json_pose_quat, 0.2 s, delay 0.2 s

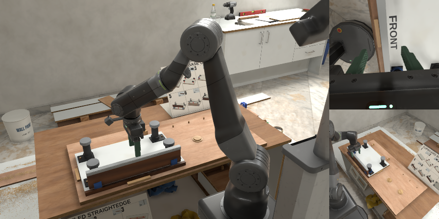R 408 279 994, 0 1 -100, 100 0 0, 68. Base. Camera -508 520 1671, 81 -33 -48, -39 -92 -3
{"arm": {"position": [0.408, 0.279, 0.994], "rotation": [0.001, -0.708, -0.706, -0.003], "gripper": 0.068}, "base": [0.000, 0.000, 0.000]}

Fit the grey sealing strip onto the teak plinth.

{"arm": {"position": [0.372, 0.278, 1.063], "rotation": [0.001, -0.708, -0.707, -0.003], "gripper": 0.110}}
